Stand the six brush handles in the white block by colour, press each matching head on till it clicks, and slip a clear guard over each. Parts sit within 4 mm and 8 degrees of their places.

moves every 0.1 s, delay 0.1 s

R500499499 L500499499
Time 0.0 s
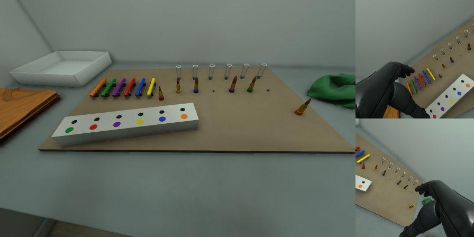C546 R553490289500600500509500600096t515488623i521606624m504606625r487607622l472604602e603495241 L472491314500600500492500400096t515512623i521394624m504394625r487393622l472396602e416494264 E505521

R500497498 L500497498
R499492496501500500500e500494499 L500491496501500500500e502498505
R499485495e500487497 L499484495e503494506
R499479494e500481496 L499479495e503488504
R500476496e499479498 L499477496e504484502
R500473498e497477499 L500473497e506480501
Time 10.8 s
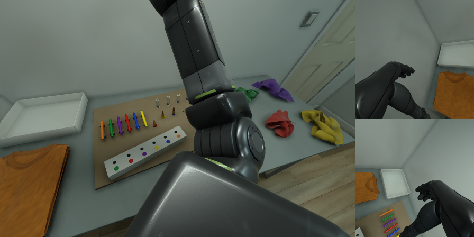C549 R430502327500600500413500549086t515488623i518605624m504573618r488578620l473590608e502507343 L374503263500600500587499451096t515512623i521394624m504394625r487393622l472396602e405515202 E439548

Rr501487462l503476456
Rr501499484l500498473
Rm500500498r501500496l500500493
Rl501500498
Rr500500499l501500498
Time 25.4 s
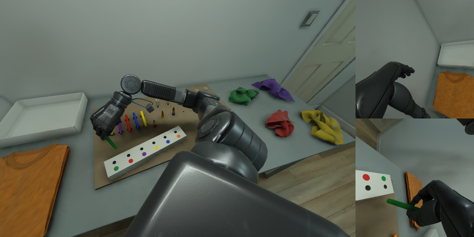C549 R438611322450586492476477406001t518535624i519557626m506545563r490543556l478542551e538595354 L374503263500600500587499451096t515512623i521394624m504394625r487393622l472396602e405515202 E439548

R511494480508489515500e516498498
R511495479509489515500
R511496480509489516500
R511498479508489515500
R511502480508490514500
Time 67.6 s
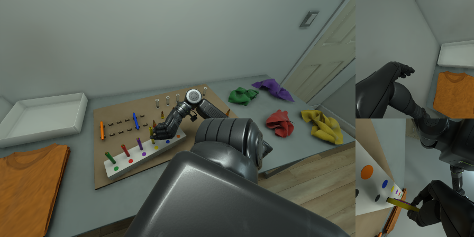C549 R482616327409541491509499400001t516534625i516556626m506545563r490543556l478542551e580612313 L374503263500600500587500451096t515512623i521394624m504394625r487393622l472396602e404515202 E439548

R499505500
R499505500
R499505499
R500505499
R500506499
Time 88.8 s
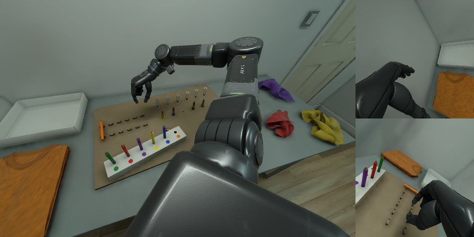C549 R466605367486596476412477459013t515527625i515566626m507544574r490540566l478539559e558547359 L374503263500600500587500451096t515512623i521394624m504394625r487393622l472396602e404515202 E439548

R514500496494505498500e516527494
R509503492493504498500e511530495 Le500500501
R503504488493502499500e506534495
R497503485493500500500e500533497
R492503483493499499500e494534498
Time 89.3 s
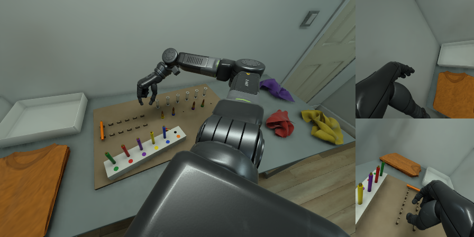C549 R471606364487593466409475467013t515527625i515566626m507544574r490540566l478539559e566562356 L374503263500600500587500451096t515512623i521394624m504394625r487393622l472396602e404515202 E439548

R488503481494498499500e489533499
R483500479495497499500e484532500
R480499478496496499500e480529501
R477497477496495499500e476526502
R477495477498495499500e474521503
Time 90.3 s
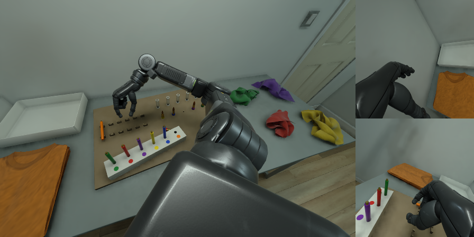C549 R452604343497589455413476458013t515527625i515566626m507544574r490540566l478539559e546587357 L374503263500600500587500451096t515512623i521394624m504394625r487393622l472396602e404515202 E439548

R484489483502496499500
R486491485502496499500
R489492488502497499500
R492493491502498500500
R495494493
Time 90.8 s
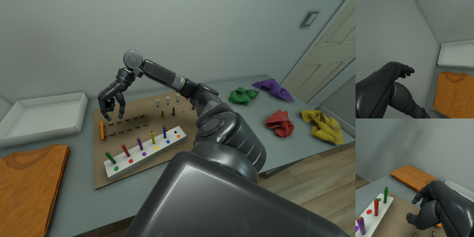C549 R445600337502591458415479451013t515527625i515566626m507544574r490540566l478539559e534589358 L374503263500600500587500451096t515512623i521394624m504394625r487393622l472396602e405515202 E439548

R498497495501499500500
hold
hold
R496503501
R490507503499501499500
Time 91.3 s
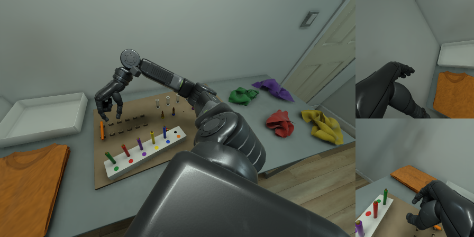C549 R444599336502591459416479450013t515527625i515566626m507544574r490540566l478539559e532589358 L374503263500600500587500451096t515512623i521394624m504394625r487393622l472396602e405515202 E439548

R480516508498502496500
R472523512497503493500
R465529515497503491500
R462531517497504490500
R461533518496504489500
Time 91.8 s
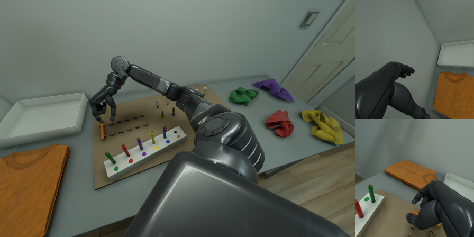C549 R431610341510589454412486454013t515527625i515566626m507544574r490540566l478539559e520592356 L374503263500600500587500451096t515512623i521394624m504394625r487393622l472396602e405515202 E439548

R462534518496504489500
R465533516497504490500
R470531513498504492500
R480524509499503494500
R490516504
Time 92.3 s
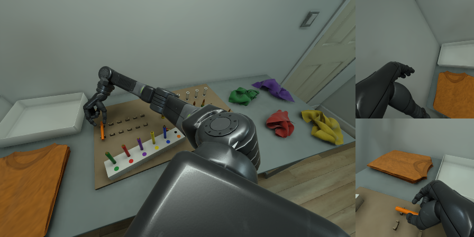C549 R415627349521582447408499460013t515527625i515566626m507544574r490540566l478539559e494590349 L374503263500600500587500451096t515512623i521394624m504394625r487393622l472396602e405515202 E439548

R497507501
R500502500
hold
R500499500500500500500
R500499499
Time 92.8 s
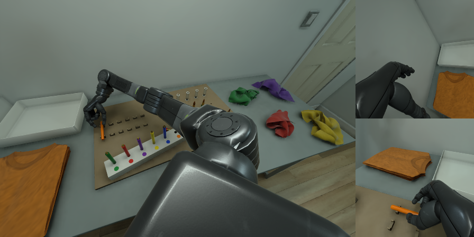C549 R413630350522582447408500461013t515527625i515566626m507544574r490540566l478539559e488588346 L374503263500600500587500451096t515512623i521394624m504394625r487393622l472396602e405515202 E439548

hold
R501500498
R501503499
R501509499
R501515498
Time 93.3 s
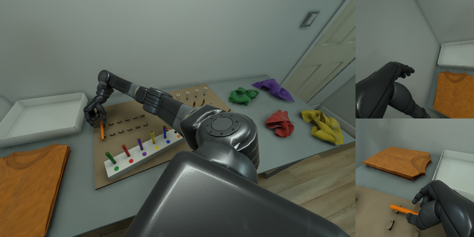C549 R413631350522582447408500461013t515527625i515566626m507544574r490540566l478539559e488588346 L374503263500600500587500451096t515512623i521394624m504394625r487393622l472396602e405515202 E439548

R500515498
R500512499
R501506499
R501502499
hold
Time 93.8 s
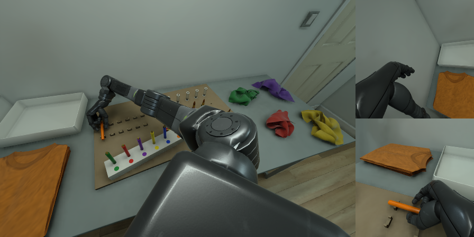C549 R413637350522582447408500461013t515527625i515566626m507544574r490540566l478539559e486589344 L374503263500600500587500451096t515512623i521394624m504394625r487393622l472396602e405515202 E439548

hold
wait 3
R501498498
hold
hold
hold
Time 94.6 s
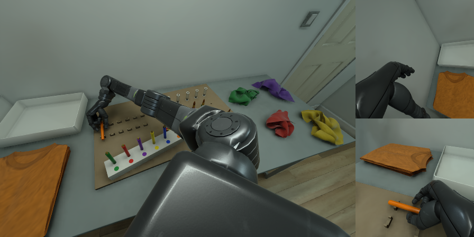C549 R413637350522582447408500461013t515527625i515566626m507544574r490540566l478539559e486589344 L374503263500600500587500451096t515512623i521394624m504394625r487393622l472396602e405515202 E439548

Rt499505500i500494500
R501500499
Rt500505500i501493500
Rt501505500i501493500
Rt500505500i500493500
Rt500505500i500498499
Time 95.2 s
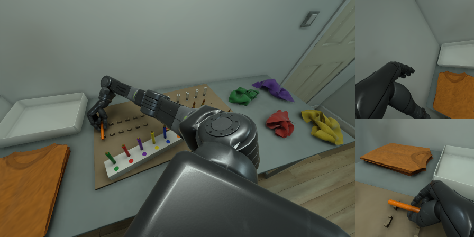C549 R413638350522582447408500461003t515533625i516559627m507544575r490540566l478539559e486589344 L374503263500600500587500451096t515512623i521394624m504394625r487393622l472396602e405515202 E439548

Rt500504498i501493497m500500499
Rt501511496i502486495m500500497r500500497l501501498
Rt502518493i504480492l501501497
R501497499t502518493i504480492m500500497r500500497
R502491499i503480492m500500497r500500497l501501498
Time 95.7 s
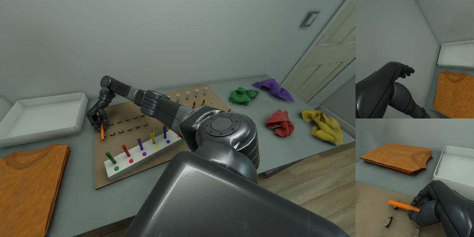C549 R413638350522582447408500461001t516535624i518557626m507544572r490540564l479540557e486589344 L374503263500600500587500451096t515512623i521394624m504394625r487393622l472396602e405515202 E439548

R504483499t501518494m500500497r500500497l501501498
R512475498502498503500m500500497l500500498e524502514
R522469497504496506500t505518494m500500497r500500497l500500498
R531468496506494509500
R535469495508493512500t507519493m500500497r500501497l500501498
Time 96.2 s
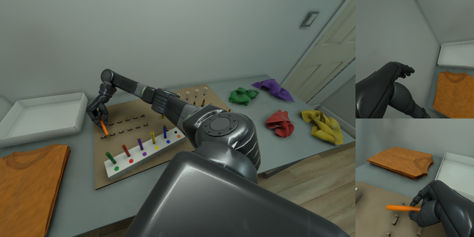C549 R419628350520585451409497458000t512535624i518556626m507544567r490540560l479540554e496590349 L374503263500600500587499451096t515512623i521394624m504394625r487393622l472396602e405515202 E439548

R536471495510492514500
R537473494510491514500m500500497r500501498l500501498
R538474494510490514500
R537475494510491514500
R538475494511491514500t507519493m500501499r500501499
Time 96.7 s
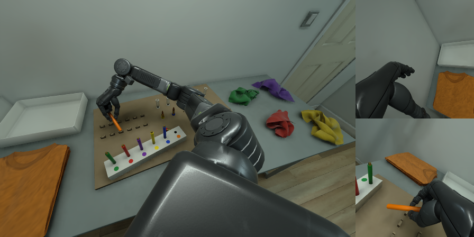C549 R436615348504595469419485443000t513535624i518556626m507544563r490541557l478541551e520592356 L374503263500600500587499451096t515512623i521394624m504394625r487393622l472396602e405515202 E439548

R538476494510491514500
R538476495510491514500
R539477495510491514500e551476501
R540477495510491514500e554467499
R538479495510491513500e557454496
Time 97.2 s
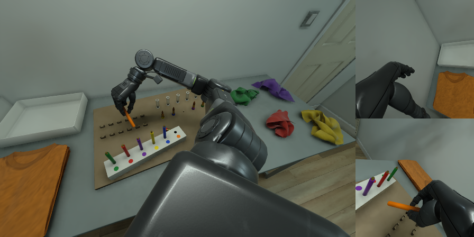C549 R454603347483598487433479429001t516534624i518556626m507545563r490542556l478541551e545584358 L374503263500600500587499451096t515512623i521394624m504394625r487393622l472396602e405515202 E439548

R531483496508493511500e546453494
R521487495506494508500e531470493
R517491495504495506500e520497491
R516492497504496505500e514521489
R522490498505495507500e512539484
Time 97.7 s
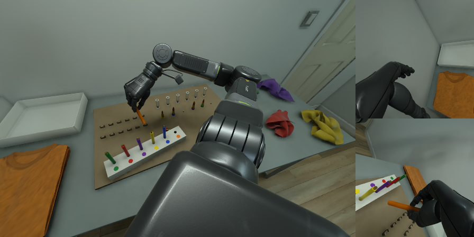C549 R466596346468595496446478419001t516534624i518556626m507545563r490542556l478541551e565569355 L374503263500600500587500451096t515512623i521394624m504394625r487393622l472396602e404515202 E439548

R531486497508493510500
R539485496510492513500
R543487495511492513500
R544491495511491513500
R544496495510491513500
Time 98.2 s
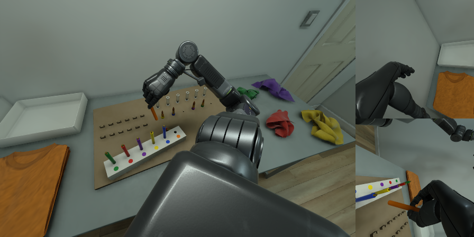C549 R483590345449586505460481410001t516534624i518556626m507545563r490542556l478541551e571592343 L374503263500600500587500451096t515512623i521394624m504394625r487393622l472396602e404515202 E439548

R543503496510491514500e511533462
R541512496511491514500e519523459
R536521496511490513500e524515456
R529530496511490513500e523511455
R520536497510491513500e522506457
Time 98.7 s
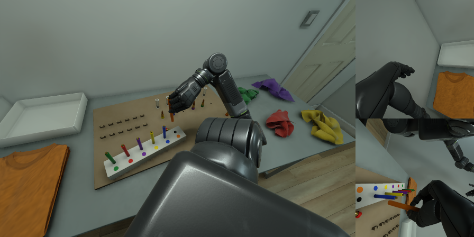C549 R502595343429570510478491403001t516534624i518556626m507545563r490542556l478541551e578607323 L374503263500600500587500451096t515512623i521394624m504394625r487393622l472396602e404515202 E439548

R513541498508493511500e520501463
R507537499506495507500e515498473
R503529500504497504500e507500483
R500517500
hold
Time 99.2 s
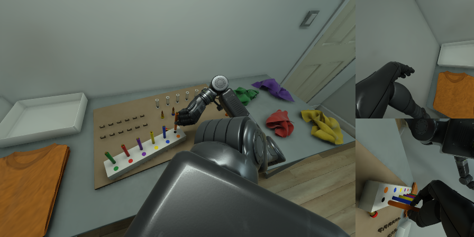C549 R507612343418557510488500401001t516534624i518556626m507545563r490542556l478541551e586609306 L374503263500600500587500451096t515512623i521394624m504394625r487393622l472396602e404515202 E439548

hold
R499499500
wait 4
R498500500
hold
hold
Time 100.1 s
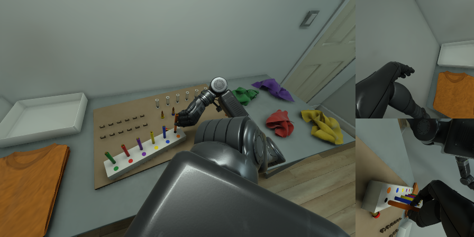C549 R507613343419557510488500401001t516534624i518556626m507545563r490542556l478541551e586609306 L374503263500600500587500451096t515512623i521394624m504394625r487393622l472396602e404515202 E439548

hold
R499499499
R498501498499500498500
R498503497499500497500
R498505498
R499506499
R499506499
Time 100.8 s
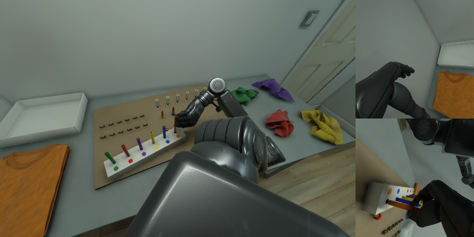C549 R507615343420560509488499401001t516534624i518556626m507545563r490542556l478541551e586609306 L374503263500600500587500451096t515512623i521394624m504394625r487393622l472396602e404515202 E439548

R499505499
R499505500
R499505500
R500505499
R500505499
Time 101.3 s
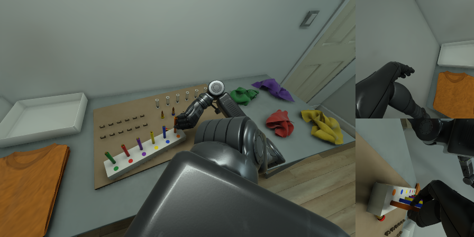C549 R507618343420559509488499401001t516534624i518556626m507545563r490542556l478541551e586610305 L374503263500600500587500451096t515512623i521394624m504394625r487393622l472396602e404515202 E439548

R499505499
R499505499
R499505500
R499506500
R499506500t505519493r499501499
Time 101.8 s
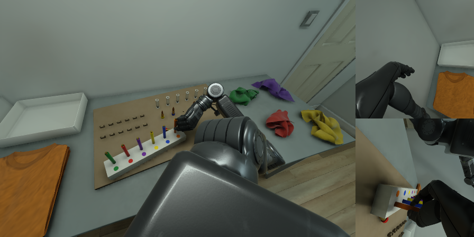C549 R507621343420559509488499401001t516534624i518556626m507545563r490542556l478541551e586611303 L374503263500600500587500451096t515512623i521394624m504394625r487393622l472396602e404515202 E439548

R499505499
R499505499
hold
hold
hold
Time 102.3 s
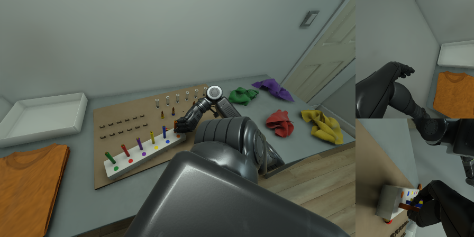C549 R507624343420559509488499401001t517534624i518556626m507545563r490543556l478541551e585612303 L374503263500600500587500451096t515512623i521394624m504394625r487393622l472396602e404515202 E439548

Rt503512497i501489496
R499498499t500502499i500498499
Rt500499500i500501500
Rt500499500i500501500
Rt500498500i500502500
R501498500t501498500i500502500
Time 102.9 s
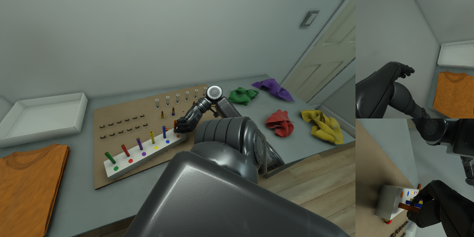C549 R506624343420559509488499401004t517532625i518558626m507545563r490543556l478541551e585612303 L374503263500600500587500451096t515512623i521394624m504394625r487393622l472396602e404515202 E439548

R506495499t500493499i499509499m500499503r500498502l500499502
R512488498t499492500i498510500m500499506r500499503l500499503e509491498
R518475497t498494500i498508499r500500505l501497504e520477500
R520461498m500500506r500499506l501499505e521472504
R510452502t499500500m500500506r500499503e513476515
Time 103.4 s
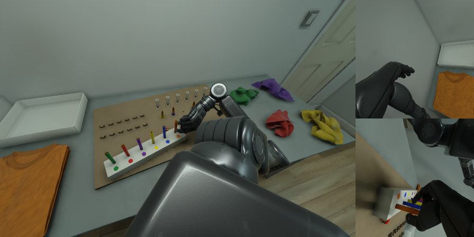C549 R511619342420560509488499401017t516524624i516568626m507544568r490542559l478540554e589608302 L374503263500600500587500451096t515512623i521394624m504394625r487393622l472396602e404515202 E439548

R494451506m500500502r500500502l500500503e503483527
R474460511m500500502r500500502e495486538
R462471513m500500502l500500502e489487542
R467479510r500500502
R481483505r500500502l501500501
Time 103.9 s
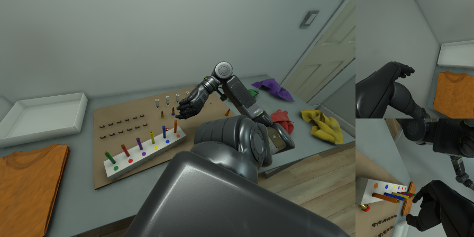C549 R506599346420560509488500401017t515524624i516569625m507544573r490541564l478539558e591598316 L374503263500600500587500451096t515512623i521394624m504394625r487393622l472396602e404515202 E439548

R493489501
hold
hold
hold
hold
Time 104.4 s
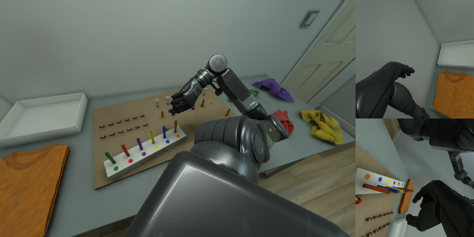C549 R501594347420560509488499401017t515524624i516569625m507544574r490541566l479539560e589596321 L374503263500600500587500451096t515512623i521394624m504394625r487393622l472396602e404515202 E439548

hold
hold
B499500496
B496499486
B491498471
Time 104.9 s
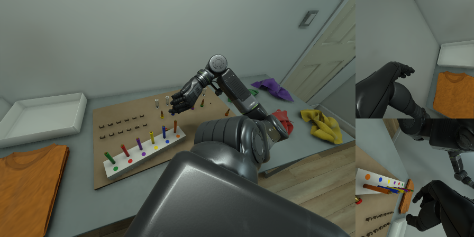C549 R502594347420560509488499401017t515524624i516569625m507544574r490541566l479539560e588596321 L374503263500600500587500451096t515512623i521394624m504394625r487393622l472396602e404515201 E440548

B486498456
B483498443
R502498498500500500500 B480497435
B478497430
B478497429
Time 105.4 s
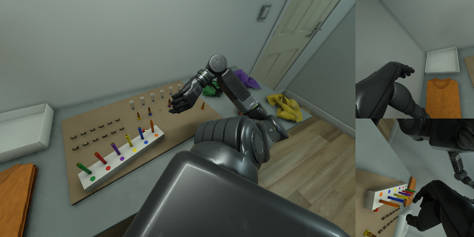C549 R502594347420560509488499401017t515524624i516569625m507544574r490541566l479539560e585596323 L374503263500600500587500451096t515512623i521394624m504394625r487393622l472396602e404515199 E440548

B480497431
B481497436
B484498447
B488499459
B492499474
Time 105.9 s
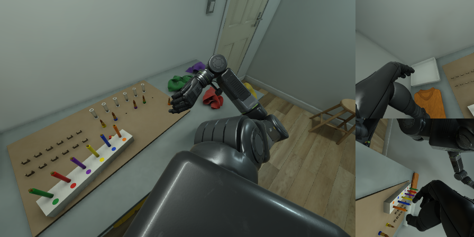C549 R501594347420560509488499401017t515524624i516569625m507544574r490541566l479539560e586596323 L374503263500600500587500451096t515512623i521394624m504394625r487393622l472396602e403515200 E439548

hold
R497500500
hold
hold
hold
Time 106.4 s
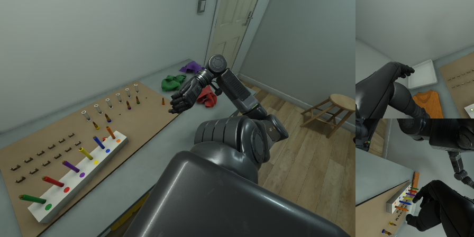C549 R501594347420560509488499401017t515524624i516569625m507544574r490541566l479539560e589596321 L374503263500600500587500451096t515512623i521394624m504394625r487393622l472396602e404515202 E439548

hold
E508499
E531497
E563494
E596491
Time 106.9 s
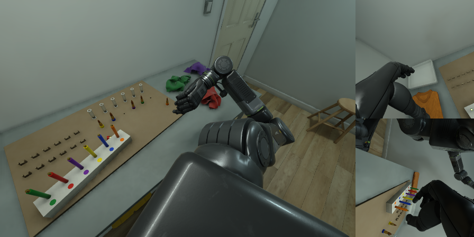C549 R509594347421560514482499402017t515524624i516569625m507544574r490541566l479539560e594596315 L376503271500600500584500445096t515512623i521394624m504394625r487393622l472396602e402515208 E443547

E617489
E622489
E609490
E579493
hold
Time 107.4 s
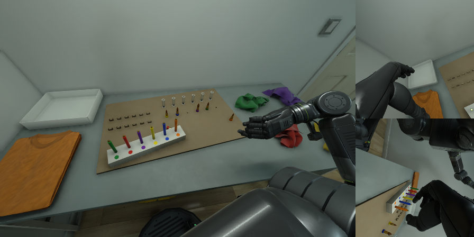C547 R571595325442560555430499428017t515524624i516569625m507544574r490541566l479539560e624597251 L418504335500600500539500408096t515512623i521394624m504394625r487393622l472396602e405515268 E477544

hold
hold
hold
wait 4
R498500501499500500500
R496501503497501500500e500502504
